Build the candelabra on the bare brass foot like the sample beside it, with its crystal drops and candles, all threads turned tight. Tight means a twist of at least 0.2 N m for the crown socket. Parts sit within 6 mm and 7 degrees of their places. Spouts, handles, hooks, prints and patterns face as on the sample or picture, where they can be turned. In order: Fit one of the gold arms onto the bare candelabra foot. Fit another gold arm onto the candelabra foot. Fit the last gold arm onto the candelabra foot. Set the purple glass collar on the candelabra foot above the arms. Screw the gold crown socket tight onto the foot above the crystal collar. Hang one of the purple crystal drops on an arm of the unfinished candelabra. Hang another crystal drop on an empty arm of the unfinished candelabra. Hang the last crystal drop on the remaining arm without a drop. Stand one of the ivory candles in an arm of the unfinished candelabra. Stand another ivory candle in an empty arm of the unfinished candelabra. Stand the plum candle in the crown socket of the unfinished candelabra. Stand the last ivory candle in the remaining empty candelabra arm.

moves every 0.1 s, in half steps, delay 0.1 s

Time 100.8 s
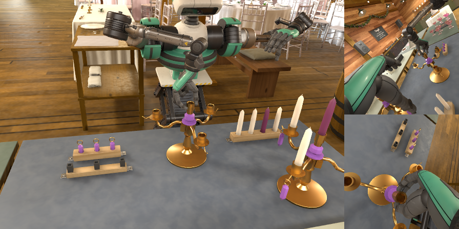C529 R524619483540592499408540499027t514525624i524565625m506568625r490543556l478542551e453558520 L610581533463586466563551559096t515512623i521394624m504394625r487393622l472396602e651590636

R499498502t500499500i500501500m500501500
R499498502502492497500t500498500
R501498498504456497500t500498500i500501500m500502500
R502500497503418499500t500498500i500502500m500502500e485506503
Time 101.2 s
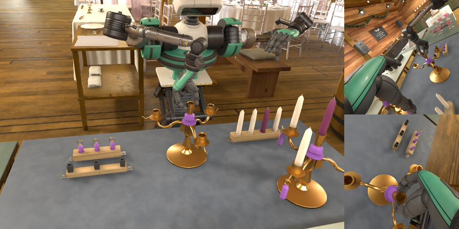C529 R524619483540591502409540494031t514522624i524567625m506569625r490543556l478542551e453558520 L610581533463586466563551559096t515512623i521394624m504394625r487393622l472396602e651590636

R503500495501400498500t500495500i500504500m500505500r500499502l500499501
R504500493499396497500t501497500i500505500m500504500r500497503l501497503e478506506
R506500494500394500500t501499500m500501500r500498506l500499503e481506505
R506498497500394500500t501501500l501499505e482510504
